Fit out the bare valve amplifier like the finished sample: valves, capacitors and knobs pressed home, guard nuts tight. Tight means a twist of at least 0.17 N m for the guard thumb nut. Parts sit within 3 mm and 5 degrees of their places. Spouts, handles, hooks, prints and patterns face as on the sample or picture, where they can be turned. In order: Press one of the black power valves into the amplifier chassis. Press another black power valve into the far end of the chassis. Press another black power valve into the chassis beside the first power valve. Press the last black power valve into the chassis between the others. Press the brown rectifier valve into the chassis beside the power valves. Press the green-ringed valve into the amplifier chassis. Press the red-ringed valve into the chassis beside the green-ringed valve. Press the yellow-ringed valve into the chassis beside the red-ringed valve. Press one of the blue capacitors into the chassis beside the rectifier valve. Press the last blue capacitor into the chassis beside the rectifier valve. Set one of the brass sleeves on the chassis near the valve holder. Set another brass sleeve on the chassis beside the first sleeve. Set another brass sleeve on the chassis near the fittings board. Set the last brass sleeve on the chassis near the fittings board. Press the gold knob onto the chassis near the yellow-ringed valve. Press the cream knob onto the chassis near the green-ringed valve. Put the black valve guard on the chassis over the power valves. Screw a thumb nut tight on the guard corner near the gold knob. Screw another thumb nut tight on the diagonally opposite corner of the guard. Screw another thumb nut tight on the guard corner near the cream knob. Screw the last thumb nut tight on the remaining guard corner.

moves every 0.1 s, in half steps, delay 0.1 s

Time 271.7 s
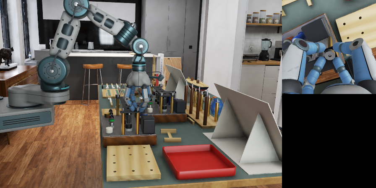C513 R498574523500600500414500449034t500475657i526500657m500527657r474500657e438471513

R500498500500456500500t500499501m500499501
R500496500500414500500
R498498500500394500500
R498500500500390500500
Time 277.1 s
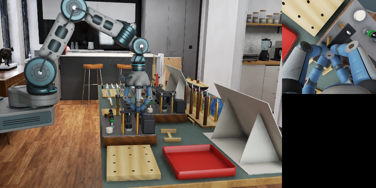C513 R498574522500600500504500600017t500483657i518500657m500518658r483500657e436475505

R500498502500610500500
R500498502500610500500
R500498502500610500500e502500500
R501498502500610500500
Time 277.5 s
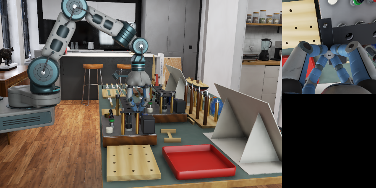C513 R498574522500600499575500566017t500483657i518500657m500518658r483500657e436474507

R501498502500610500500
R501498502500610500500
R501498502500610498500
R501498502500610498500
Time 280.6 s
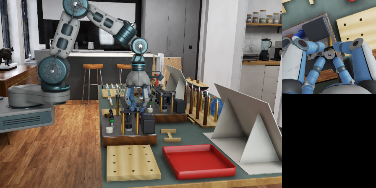C513 R498574523500600500421500438035t500473658i527500658m500527658r474500657e437471513

R500498500500390500500
R500500500500390500500
R500500502500390500500
R500500500500390500500
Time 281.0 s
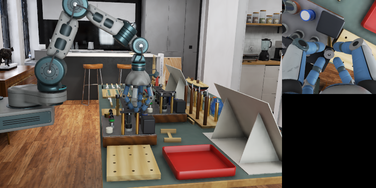C513 R498573523500600500489500401035t500473658i527500658m500527658r474500657e437472510

R500500498500390500500
R500500500500390500500
R500500502500390500500
R500500500500390500500e499506487
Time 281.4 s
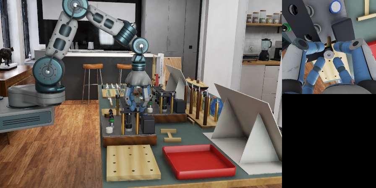C513 R498574523500600500564500423035t500473658i527500658m500527658r474500657e437472509

R500500500500390500500
R499500498500390500500
R500500500500390500500
R500500502500390500500
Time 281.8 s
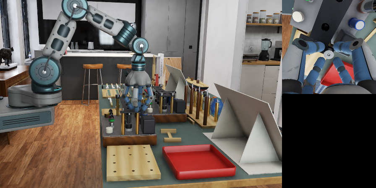C513 R498574522500600500600500493035t500473658i527500658m500527658r474500657e437473507

R500500500500390500500
R500500500500390500500
R500500500500390500500
R500498500500390500500
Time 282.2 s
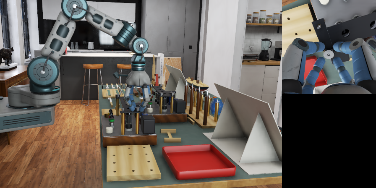C513 R498574523500600500574500568035t500473658i527500658m500527658r474500657e437474506

R500498500500390500500e496508491
R500500500500390500500
R500500500500390500500
R500500500500390498500
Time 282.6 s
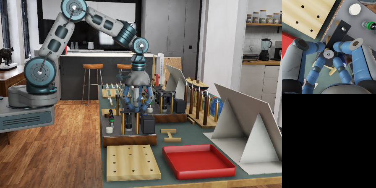C513 R498574523500600500502500600035t500473658i527500658m500527658r474500657e436475505

R500500502500390498500
R498500500498390500500
R500500500498390500500
R500502500500390500500
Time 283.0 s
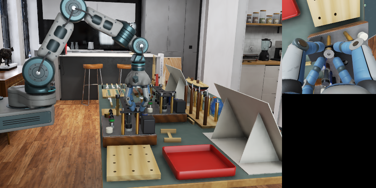C513 R498573523500600500429500570035t500473658i527500658m500527658r474500657e436476505

R500502500500398500500
R500502500500436500500
R500500500500476500500
hold
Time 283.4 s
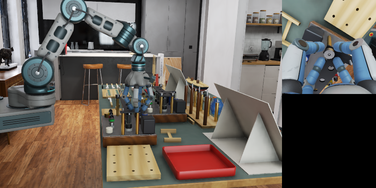C513 R498574523500600500401500510035t500473658i527500658m500527658r474500657e436476504

hold
Rt500505500i494500500m500494500r504500501
Rr504500501
Rt500506500i494500500m500494500r505500500
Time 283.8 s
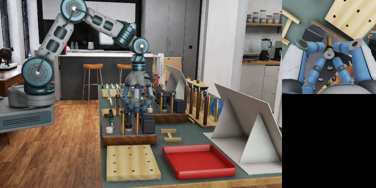C513 R498574523500600500400500509030t500476658i524500658m500525658r475500658e436476504

Rt500506500i494500500m500494500r506500500
Rt500506500i494500500m500494500r506500500
Rt500500499i499500499m500498499r506500499
Rt500506497i491500496m500491496r508500496
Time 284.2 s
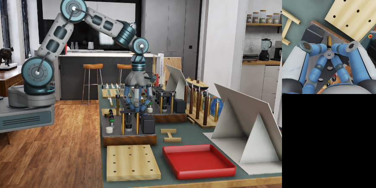C513 R498574522500600500400500509021t500480659i520500659m500520659r480500659e436476504

Rt500515492i478500488m500478488r520500488
Rt500519490i472500484m500473484r525500484
hold
Rt500517491i474500485r524500486
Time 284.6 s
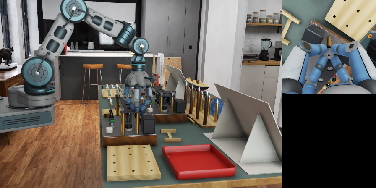C513 R498574523500600500400500509018t500482657i519500658m500518658r482500657e436476504

hold
hold
R500498500500544500500e499502498
R500498500500588500500
R500498500500608498500t500518491i472500484m500473484r525500485
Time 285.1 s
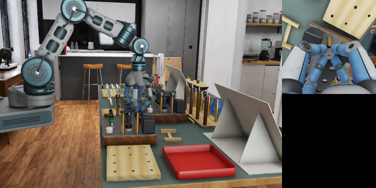C513 R498574522500600500405500530018t500482657i519500658m500518658r482500657e436476504

R500498502500610500500t500520489i469500481m500470481r528500482
R500498502500610500500t500522487i466500477m500467477r531500479
R500498502500610500500t500523486i465500476m500466476r533500477
R500498502500610500500r533500478e500500500
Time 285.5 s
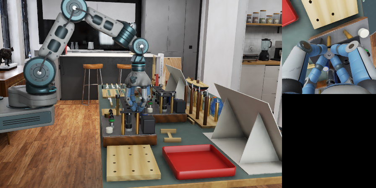C513 R498574522500600500455500589017t500482657i518500658m500518657r482500657e436475505

R500498502500610500500t500523487
R500498502500610500500
R500498502500610500500
R500498502500610500500
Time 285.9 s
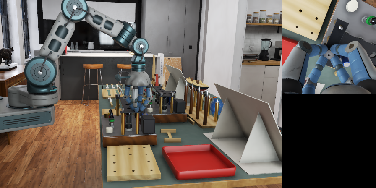C513 R498574522500600499534501594017t500482657i518500657m500518657r482500657e437475506

R500498502500610500500
R500498502500610500500
R500498502500610500500e500500500
R500498502500610500500
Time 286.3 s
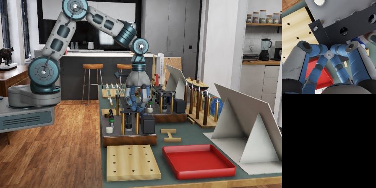C513 R498574522500600499591501541017t500482657i518500657m500518657r482500657e437474507

R500498502500610498500
R500498502500612500500
R500498502500610500500
R500498502500610500500
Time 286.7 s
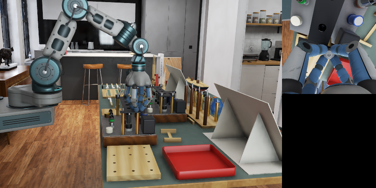C513 R498574522499600500592500461017t500482657i518500657m500518657r482500657e437473508

R500498502500610500500
R501498502500610500500
R501498502500610500500e500498502
R501498502500610498500
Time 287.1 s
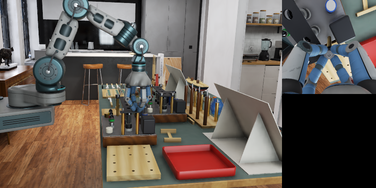C513 R498574522499600500536500407017t500482657i518500657m500518657r482500657e437472510

R501498502500610498500
R501498502500610500500
R501498502500610500500
R501498502500610500500
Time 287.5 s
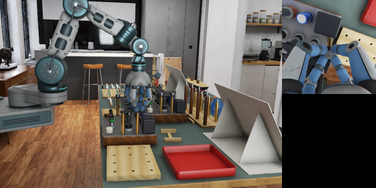C513 R498574522499600500458500409017t500482657i518500657m500518657r482500657e437472511

R500498502500604500500
R500498502500566500500
hold
R500498500500504500500e499502494
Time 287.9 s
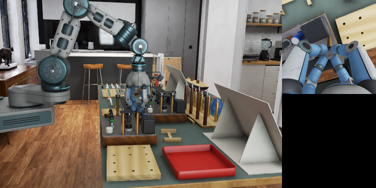C513 R498574522500600500414500449017t500482657i518500657m500518657r483500657e437471513

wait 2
Rt500515492i475500485m501476486r523500486
Rt500505498i491500496m500491496r508500496
Rt500499500i501500500m500501500r499500500
Rt500497500i503500500m500503500r497500500
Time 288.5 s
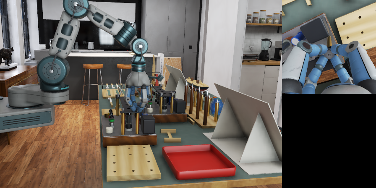C513 R498574522500600500414500449018t500482657i519500658m500518658r482500657e437471513

Rt500495500i504500500m500504500r495500500
Rt500493500i507500499m500507499r493500500
R500500500t500495500i505500499
Ri503500500m500503500r497500500
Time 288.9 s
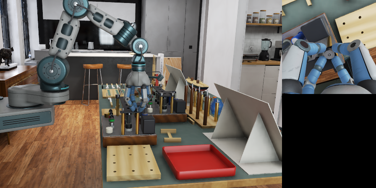C513 R498574523500600500414500449029t500476657i524500658m500523658r477500657e437471512

R500500500500492500500
R500498500500454500500
R500498500500414500500
R500498500500394500500
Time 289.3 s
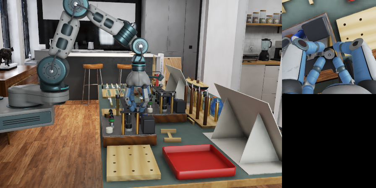C513 R498574523500600500422500438034t500474657i527500658m500526658r474500657e437471512

R500500500500390500500
R500500500500390500500
R500500500500390500500e499506485
R500500500500390500500
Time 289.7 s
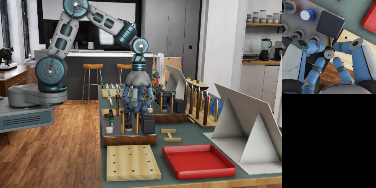C513 R498574523499600500489500401034t500474657i527500658m500526658r474500657e437472511

R498500500500390500500
R500500500500390500500
R500500500500390500500
R500500500502390500500
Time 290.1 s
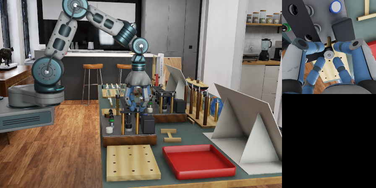C513 R498574523500600499564500423034t500474657i527500658m500526658r474500657e437473509

R500500500500390500500
R500500500500390500500
R500498500500390500500
R500498500500390500500e498508489
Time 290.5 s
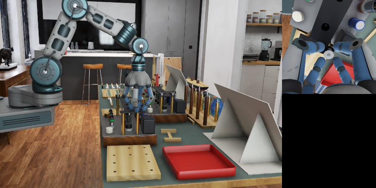C513 R498574523500600500600500494034t500474657i527500658m500526658r474500657e437473508

R500500500500390500500
R500500500500390500500
R501500502500390500500
R500500502498390500500
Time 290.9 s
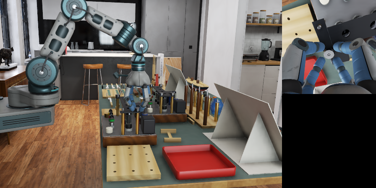C513 R498574522500600500573500568034t500474657i527500658m500526658r474500657e436474506

R498500500498390500500
R500500498500390500500
R500500500500388500500
R500500500500388500500
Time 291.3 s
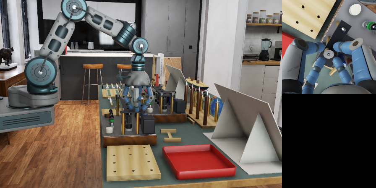C513 R498574523500600500502500600034t500474657i527500658m500526658r474500657e436475505

R500500500500390500500
R500500500500390500500e498510491
R500500500500390500500
R498500500500390498500
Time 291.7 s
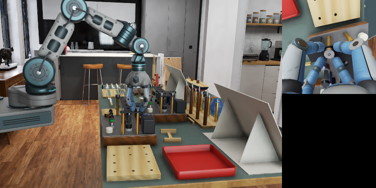C513 R498574523500600500428500570034t500474657i527500658m500526658r474500657e436476504

R500502502500398498500
R500502500500434500500
hold
hold
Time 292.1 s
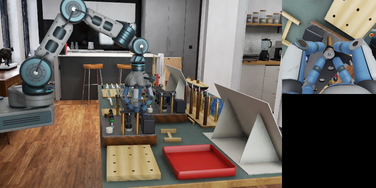C513 R498574523500600500400500509034t500474657i527500658m500526658r474500657e436477504

hold
Rt500504500i494500500m500494500r505500500
hold
Rt500504500i494500500m500494500r505500500
Rt500504500i494500500m500494500r505500500
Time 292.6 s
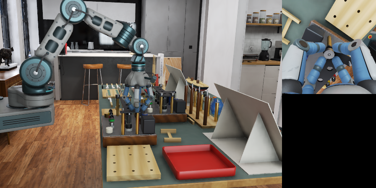C513 R498574523500600500400500508027t500476657i523500658m500523658r477500658e436477504

Rt500504500i499500500m500494500r505500500
Rt500505500i500500499m500499499r502500500
Rt500507497i485500493m500486493r513500494
Rt500514492i474500486m500475486r523500487
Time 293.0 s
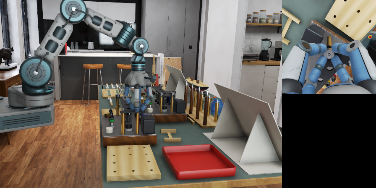C513 R498574523500600500400500508022t500480658i522500658m500520659r480500658e436477504

Rt500515491i472500485m500473484r525500485
Ri474500485
hold
hold
R500498500500544500500
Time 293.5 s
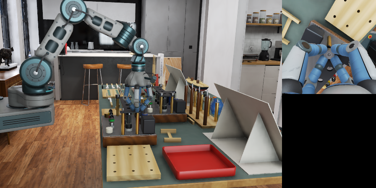C513 R498574523500600500400500508018t500481656i519500657m500518657r482500657e436477504

R500498500500590500500
R500498500500610500500t500515492i473500485m500473484r525500485
R500498500500612500500t500517490i470500482m500470481r528500482
R500498500500612500500t500519489i467500479m500467478r531500479
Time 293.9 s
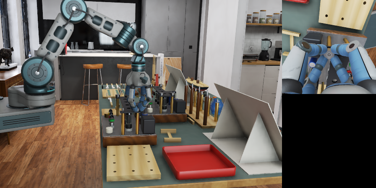C513 R498574523500600500417500556018t500481656i519500657m500518657r482500657e436476504

R500498502500612500500t500520488i466500477m500466476r532500477e500500502
R500498502500612500500
R500498502500610500500m500466477r532500478
R500498502500610500500
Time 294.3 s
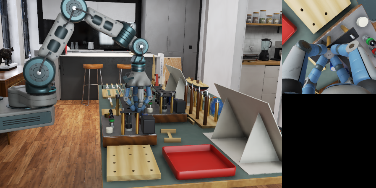C513 R498574522500600500485500599017t500482656i518500657m500518657r482500657e436476505

R500498502500612500500
R500498502500612500500
R500498502500612500500e501500502
R500498502500612500500
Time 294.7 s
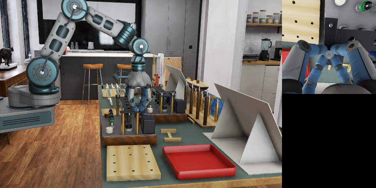C513 R498574522500600500562500579017t500481656i518500657m500518657r482500657e437474506

R500498502500612500500
R500498502500612500500
R500498502500610500500
R500498502500612500500
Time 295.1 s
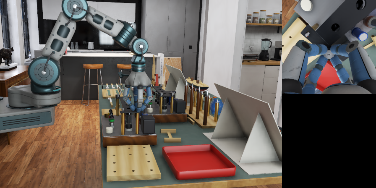C513 R498574522500600499600500509017t500482656i518500657m500517657r482500657e437474507

R500498502502612500500
R500498502502612500500e500498500
R500498502500612500500
R500498502500612500500
